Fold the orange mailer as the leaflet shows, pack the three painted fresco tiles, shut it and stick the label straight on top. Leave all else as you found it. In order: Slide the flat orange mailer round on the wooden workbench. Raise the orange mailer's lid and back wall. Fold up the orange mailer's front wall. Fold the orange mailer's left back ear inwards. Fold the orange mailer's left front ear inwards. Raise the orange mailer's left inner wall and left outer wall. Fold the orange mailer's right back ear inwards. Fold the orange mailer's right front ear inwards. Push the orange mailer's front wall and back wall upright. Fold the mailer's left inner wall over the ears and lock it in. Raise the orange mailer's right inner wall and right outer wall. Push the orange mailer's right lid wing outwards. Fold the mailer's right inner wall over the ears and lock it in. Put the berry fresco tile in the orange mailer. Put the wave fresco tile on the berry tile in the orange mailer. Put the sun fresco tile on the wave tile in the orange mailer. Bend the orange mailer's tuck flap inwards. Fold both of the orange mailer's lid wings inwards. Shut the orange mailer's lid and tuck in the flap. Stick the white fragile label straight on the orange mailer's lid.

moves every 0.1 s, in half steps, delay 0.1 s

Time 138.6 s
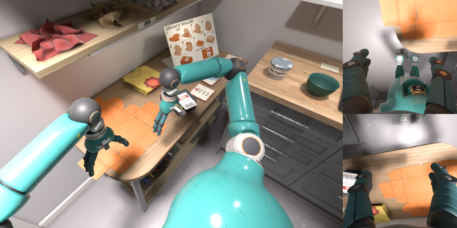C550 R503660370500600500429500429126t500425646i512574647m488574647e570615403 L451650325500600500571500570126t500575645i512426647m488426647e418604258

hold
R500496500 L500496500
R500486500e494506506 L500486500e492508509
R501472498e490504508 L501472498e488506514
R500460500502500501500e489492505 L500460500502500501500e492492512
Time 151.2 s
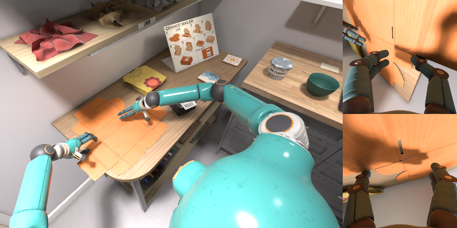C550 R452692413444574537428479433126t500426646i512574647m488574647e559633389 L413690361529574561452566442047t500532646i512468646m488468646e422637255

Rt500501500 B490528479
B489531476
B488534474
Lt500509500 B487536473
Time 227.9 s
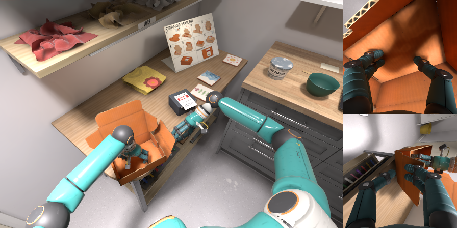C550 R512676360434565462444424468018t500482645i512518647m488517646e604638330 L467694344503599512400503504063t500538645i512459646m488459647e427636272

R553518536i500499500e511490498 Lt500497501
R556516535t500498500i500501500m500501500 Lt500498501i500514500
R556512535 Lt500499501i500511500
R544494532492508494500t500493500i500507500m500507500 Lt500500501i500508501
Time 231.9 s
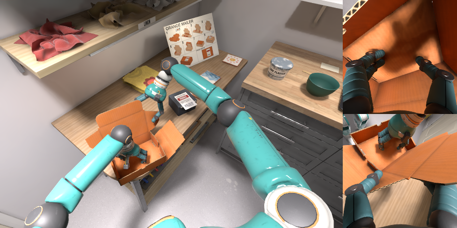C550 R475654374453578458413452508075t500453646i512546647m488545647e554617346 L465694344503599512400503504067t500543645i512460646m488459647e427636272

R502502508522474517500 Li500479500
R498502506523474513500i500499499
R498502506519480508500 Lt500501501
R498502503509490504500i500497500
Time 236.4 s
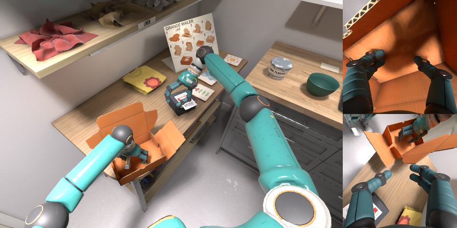C550 R508649389447575460419442498040t500473644i512529645m488530645e572614347 L466694344503599511400503504062t500539646i512460648m488459647e427636272

R544522484508490513500t500495502i500502501m500502501 L461496500502506501500t500504500i500500499
R541526482508490513500 L472514498t500505499i500496499
R538532480508490513500t500501501i500498501m500498501 L491522499i500495499
R534536477508490513500t500512498i500492499m500492499 L500524500t500503500i500495500m500499500
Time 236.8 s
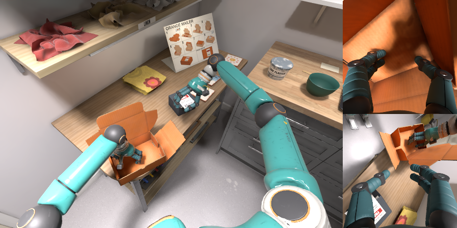C550 R517653385442572461426434488043t500469645i512530646m488530646e587619344 L460694344503599512400502506065t500542646i512461647m488459647e423635270

R529538474509490511500t500503500i500498500m500497500 L500524500i500496500
R522542471507492512500t500506498i500495499m500495499 L498524499t500501500i500495501
R519544472507492512500t500517494i500485496m500485496 L498524499499500502500i500494501
R516544472508490513500t500501501i500496501m500496501 Li500493501
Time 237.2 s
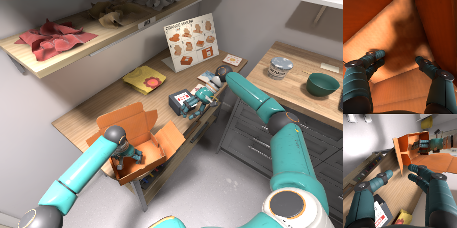C550 R524661379438569462433428479029t500478644i512524646m488524646e598624338 L460694344503599512400502507066t500543645i512461646m488458647e424636270

R514544471508490513500t500507499i500494499m500494499 Lt500502500
R511550469506490516500t500495503i500502502m500502502 Li500492502
R506556470502492518500t500508498i500494499m500493499e524532475
R493568471493496524500t500499502i500500501m500500501 Lt500503501i500491502
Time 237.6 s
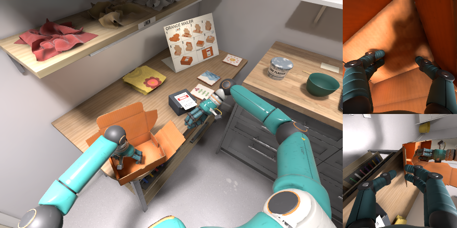C550 R526671372433563461444423471017t500484644i512518646m488518646e606630333 L460694344503599512400502507066t500543645i512460645m488458647e424636270

R479574474487498527500t500508497i500493498m500493498
R465548474491500518500t500523488i500481492m500481492 Li500490502
R455510474t500503499i500497499m500497499 Li500489502
R451486477t500488505i500507503m500507503 Lt500504501i500488502
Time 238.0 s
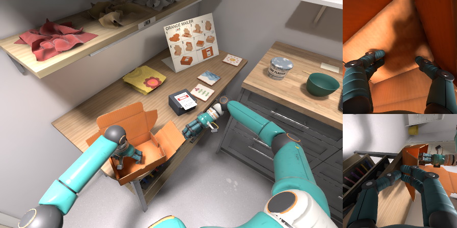C550 R522683366425550457456414475000t500494640i512509643m488509643e605641329 L460694344503599512400502507066t500542645i512461645m488458647e424636270

R452482475t500485507i500510505 L501524498
R455474477i500506503 Lt500505501i500488502
R458466479e498488506 Li500487502
R457468481501500498500i500502500e496484509 Li500486502
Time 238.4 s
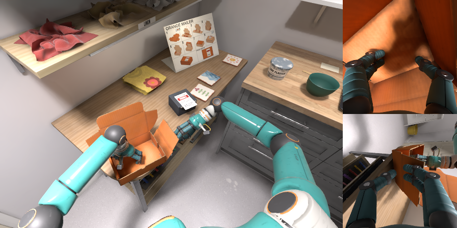C550 R511677360425551457456414475014t500483645i512515646m488515646e604642329 L460694344503599512400502507066t500542646i512461646m488458647e424636270

R454476479503500495500i500501500e492488512 Lt500505500i500485502
R451484477503500492500e487490513 Lt500505500i500485502e498506499
R451488477505500489500 Li500484502
R457492481511500481500 Lt500505500
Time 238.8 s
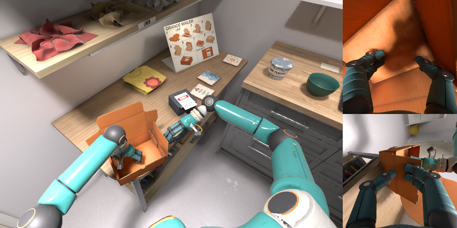C550 R501672354428555458452416473015t500483646i512515646m488515646e602639331 L460694344503599512400502507068t500544646i512460646m488458647e423635270

R465500484515500474500 Li500483501
R470504487517500471500i500502501
R473506487518500469500m500501501 Li500482501
R476510489517502468500 Lt500502500
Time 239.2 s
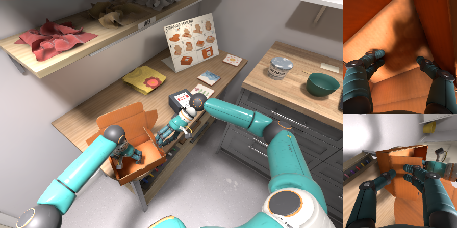C550 R494672350441573465437431464015t500483646i512515646m488515646e597633336 L459694344504599511400503507069t500545646i512460647m488458647e423635270

R480514494516502470500 Li500481500
R493520500507500486500i500503501
R506526506498500503500t500499500i500503501m500502501 Lt500501500i500480500
R512532508493500510500
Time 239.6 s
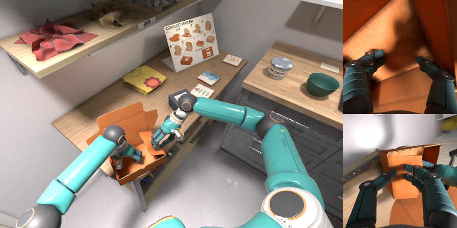C550 R492675349452583472428445459014t500485645i512517647m488516647e590629340 L459694344504599512400503507069t500545645i512458646m488458647e423635270

R513534506493500510500m500501499
R507530504496500507500t500493503m500500499
Rt500489505 Lt500501501
Rt500487505i500497499
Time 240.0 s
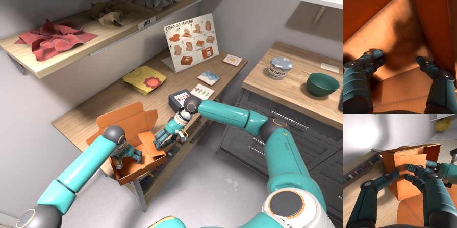C550 R494677350447579470431439461011t500491642i512521648m488517646e594632338 L459694344504599512400503507071t500545645i512456646m488458647e423635270

Rt500485506i500496499 Lt500500501
R500516500t500480506i500498499m500502500 Li500484501
R502508501t500478506i500498499
R503504502497498501500t500475506i500500499m500504500 Li500485501
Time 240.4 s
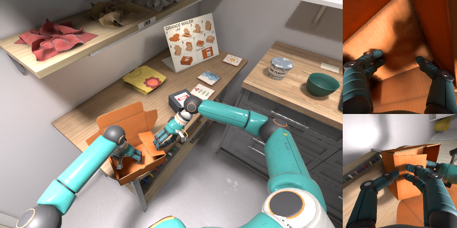C550 R494677350447579470432439461012t500490642i512520647m488517646e594632338 L459694344503599512400502507070t500544646i512456646m488458647e423635270

R507514504494498508500t500474505i500503500m500504500
R507530504490498515500t500475504i500505500
R508538503491500513500t500474504i500505501m500503501 Li500486501
R506540502494500508500t500472506i500504501m500502501
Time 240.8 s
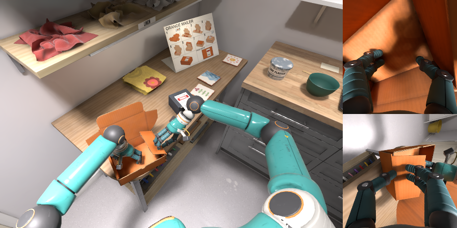C550 R494677350441573466437431463018t500485642i512520646m488522646e595634337 L459694344503599512400503507070t500544646i512456647m488458647e423635270

R504544501494500506500t500469506 Li500486501
R504544501t500464507i500503501m500501500e500516493 Lt500494499i500500501m500504500
R500534500503500488500t500461507i500502500e493494507 Lt500486498i500510499m500511499
R497522498513500473500t500457508 Lt500477496i500517498m500517498
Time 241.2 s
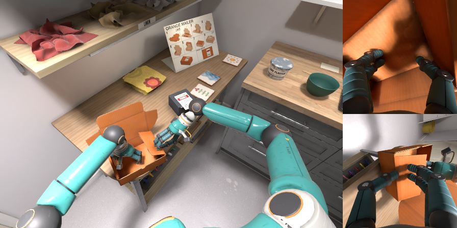C550 R494678351437569464440428465018t500489639i512524647m488525647e596637335 L459694344504599512400503507068t500543646i512457647m488460647e423635270

R495518497519500465500t500455507 Lt500484498i500513499m500509499
R495520497517500463500t500455507m500501500 Lt500494500i500508500m500499500
R495528497515500467500t500457506 Lt500505501i500504501m500493501
R495538497513500473500t500460505 Lt500508502i500502501m500492501
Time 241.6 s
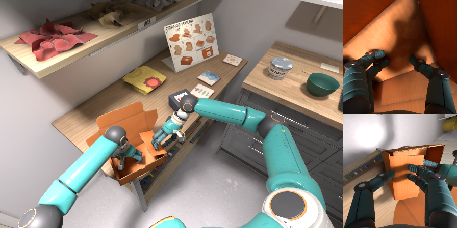C550 R493676350455586475426449457028t500478642i512524646m488523646e591629340 L461694344504599512400503507046t500528643i512461645m488469646e424635271

R495554497508500481500t500492504i500496499m500495499 Lt500509502i500500502m500494501
R493570496t500515497i500487496m500486496 Lt500510502i500499502m500495501
R495502504499500502500t500534487i500476491m500475490 L497504505498500499500m500497500
Rt500527487i500472487m500473487 Lt500509501
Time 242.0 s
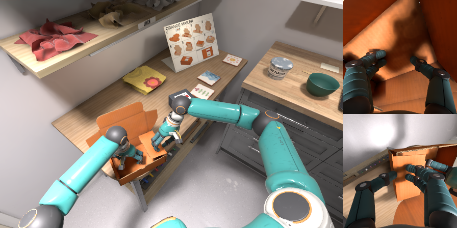C550 R493679350466592481420461454007t500492637i512516644m488517645e586626342 L461694344504599512400503507051t500531644i512463645m488462647e424635271

Rt500518491i500481492m500481491 Li500497501
Rt500510495i500490496m500490496
hold
Rt500474511i500520507m500520507 Lt500504501i500497500m500497500
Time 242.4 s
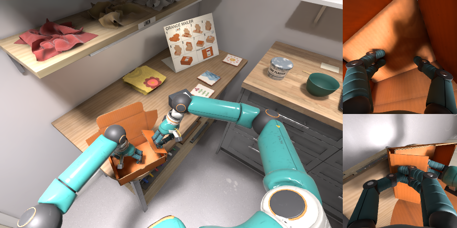C550 R493676351464592481421460454000t500501635i512503640m488504640e586626342 L460694344504599512400503507061t500539645i512461647m488461647e423635271

Lt500505501i500496500
R500506500 Li500495500m500497500
Ri500511502m500511502 Lt500503500i500498500
Ri500508501m500507501
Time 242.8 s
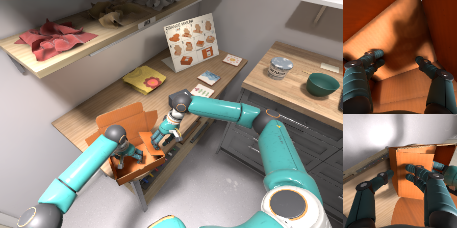C550 R493676351464591481421459454027t500477645i512521646m488521646e587626342 L460694344504599512400503507069t500543646i512457647m488458647e423635271

Ri500506501m500506501
Ri500504501
hold
hold
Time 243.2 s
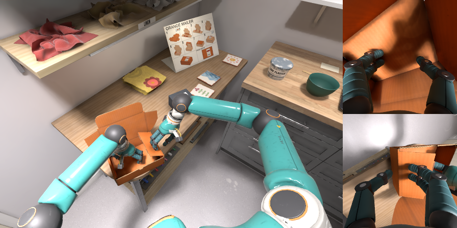C550 R493676351464591481421459454033t500476646i512526647m488526647e587626342 L460694344504599512400503507070t500545646i512457647m488458647e423635271

Ri500501501m500501501 L501496498t500499500i500501500m500501500
Ri500500501m500500501 L499488497500502500500t500492500i500506500m500506500
L495488497t500473495i500520497m500520497
Ri500498500m500499500 L493498493500502500500t500465491i500527495m500527495
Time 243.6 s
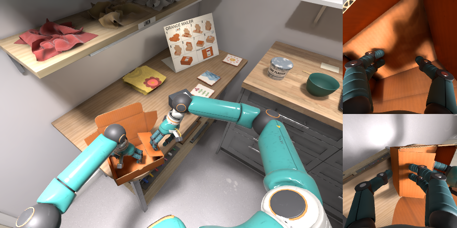C550 R493676351464591481421459454034t500476646i512527647m488526647e587626342 L460692344504599512400503508062t500540645i512461646m488461647e423634271

Rm500498500 L493504493499504502500t500499500i500501500m500501500
Ri500498500 L494506494499504502500t500515503i500490502m500490502
Ri500498499m500498499 L498512496t500520505i500485503m500485503
R500506500497500501500i500498499m500498499 L499522497t500506502i500496501m500496501
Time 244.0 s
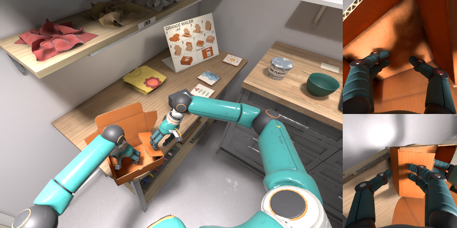C550 R493676351464591481421459454032t500476646i512525647m488525647e587626342 L459692343503599512401502510046t500532644i512468646m488468646e421634270

R502514497494502506500i500498499m500498499 L500526500t500505500i500495500m500495500
R505524496492502512500 L500526500t500504500
R508530496490502515500 L500526500i500496501
R506530494491504513500 Lt500505501i500495502
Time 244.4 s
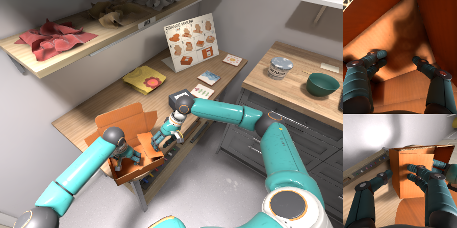C550 R493678350458588477423452457030t500476646i512523646m488523646e589628341 L459694343503599512401502510055t500536645i512465645m488462647e422635269

R496522492498502499500 Lt500505501i500494502
R485514490506500484500 Lt500505501i500493502
R483516493509500482500 Lt500506501i500492502
R489520498507500486500i500499501 Li500491503
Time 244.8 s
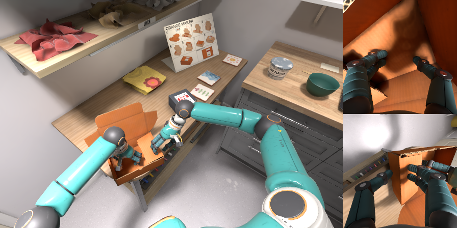C550 R492681348458588477423452458031t500476646i512524646m488524646e589630340 L459694343503599512401502510056t500537645i512466645m488462646e422635270

R494516501504500491500 Li500490503
Rm500499501 Lt500507501
Ri500498500 Li500488503
R502506504 Lt500508502i500487503
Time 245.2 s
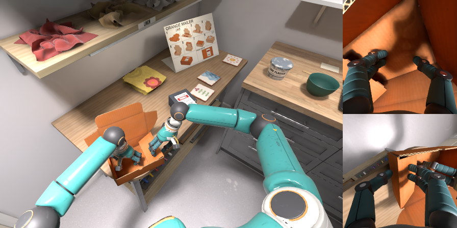C550 R491684347464591480420459457031t500476646i512524647m488524647e585630341 L459694343503599512401502510056t500537645i512466645m488462646e422635270

R502508504 Li500486503
R499518502500500500500 Li500485503
R496530502i500497500 Lt500509501i500484502
R494530501504502493500 Lt500510501i500483502
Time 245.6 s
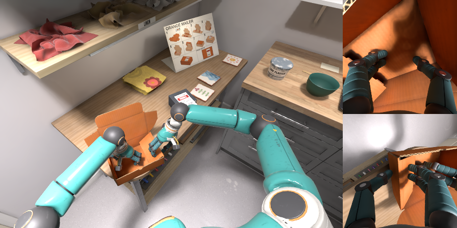C550 R491684347463591480420458457031t500476646i512524647m488524647e585631341 L459694343503599512401502510056t500537646i512466646m488462646e422635270

R493524500511502483500i500497499m500497499
R491520499517502475500 Lt500510501i500482502
R493520500519502472500i500497499 Li500481502
R496520499521502473500
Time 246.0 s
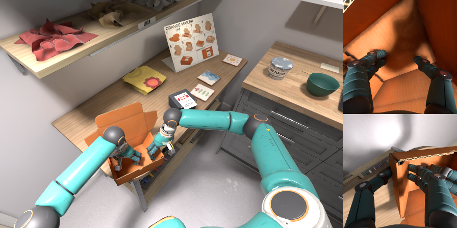C550 R489689347473595487416470455031t500475646i512524647m488524647e580632342 L459694343503599512401502510060t500540646i512464646m488462646e422635270

R497522501520502477500t500507498i500494499m500494499 Lt500503500i500492501m500502500
R499514502514500486500t500521492i500484495m500484495 Lt500487498i500509499m500510499
R501504503507500493500t500533483i500474489m500474489 Lt500470493i500525496m500522496
R501498503503500495500t500541473i500467483m500467483 Lt500455483i500537490m500532490
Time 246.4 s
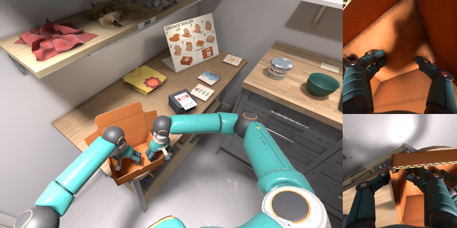C550 R490693347489599501412491453021t500480644i512519645m488518645e572631343 L459694343504599512401502510059t500540645i512459646m488467646e422635270

R501496503t500540473 Lt500466487i500532493m500521494
R502492504500500500500t500536475i500470485m500471485 Lt500518506i500497503m500485504
R504494505498500503500t500531479m500473486 Lt500536512i500474508m500471507
R507498504497500505500i500472486 Li500467509m500473506
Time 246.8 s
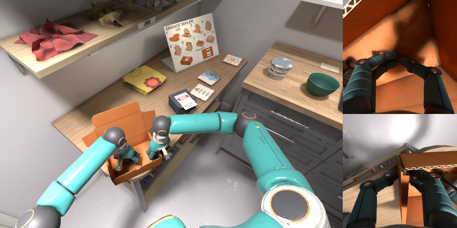C550 R490693347490599502412492453002t500491640i512511643m488511643e571630344 L459695343504599512401503510014t500515640i512484641m488482643e422636270

R508498506496500507500i500472485 Lt500524504i500467505m500480502
Lt500518502i500469503m500488500
R501496503 L499520497500498500500t500515501i500472502m500498500
L499486502499488494500t500512501i500475502m500503500
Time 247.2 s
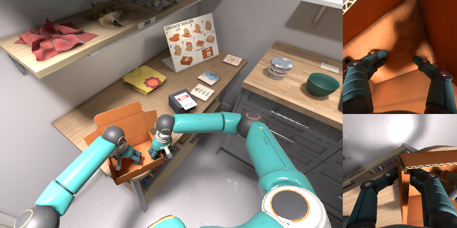C550 R491693348487599500412488453002t500491641i512511644m488510644e574631343 L459694343503599512401502510058t500537645i512466645m488459647e422635270

R497498501 L502446508499476490500t500513499i500472500m500498500
R500502500500500500500 L502416518502470489500t500504500i500491499m500495500
Ri500472484m500472484 L505422518502468487500t500504500i500503499m500490500
L510448521500468486500t500501501i500509500m500492500
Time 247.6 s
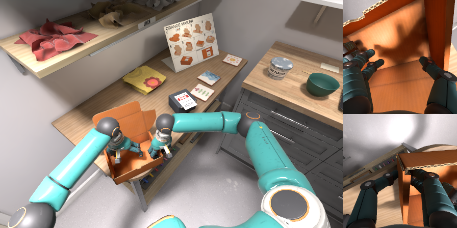C550 R491693348486599500413488453002t500491641i512510644m488510644e574630343 L459682346508599513401510492087t500552645i512440646m488456647e421632271

L518472524500470486500t500503500i500504500m500492500
L527488525500470486500t500504500i500499500m500493500
L533496527501472488500i500498500
L549506531501478491500t500507500i500494500m500492500
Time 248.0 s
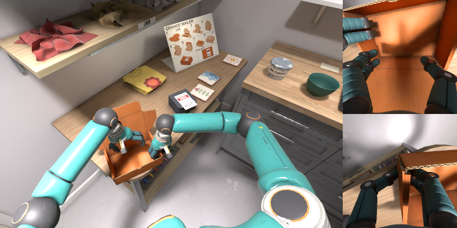C550 R491693348486599500412488453002t500491641i512510644m488510644e574631343 L463675351516597516407520470093t500555645i512445646m488446647e423629273

L559512530502486494500t500506500
L541512518501492496500i500496500
hold
hold
